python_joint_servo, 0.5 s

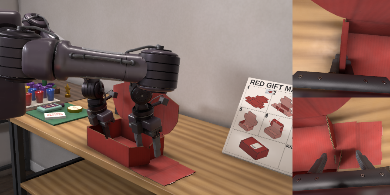R joints 84 40 -96 99 -74 -16 -34, 512 -153 61, 20 2 -98, 4 -100 -1, 77. L joints 94 27 -119 96 -57 -16 -19, 522 110 18, 29 2 -96, 4 -100 0, 9. Torso joints 756. Base. Camera -219 -995 543, 62 73 -26, 77 -64 3
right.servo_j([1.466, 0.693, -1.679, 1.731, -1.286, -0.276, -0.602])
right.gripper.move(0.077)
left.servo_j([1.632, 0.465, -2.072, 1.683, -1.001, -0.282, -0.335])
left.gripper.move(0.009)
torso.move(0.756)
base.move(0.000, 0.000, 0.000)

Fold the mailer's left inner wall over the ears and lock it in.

right.servo_j([1.639, 0.404, -1.911, 1.623, -1.250, 0.039, -0.395])
right.gripper.move(0.044)
left.servo_j([1.619, 0.462, -2.080, 1.678, -0.985, -0.292, -0.341])
left.gripper.move(0.000)
torso.move(0.758)
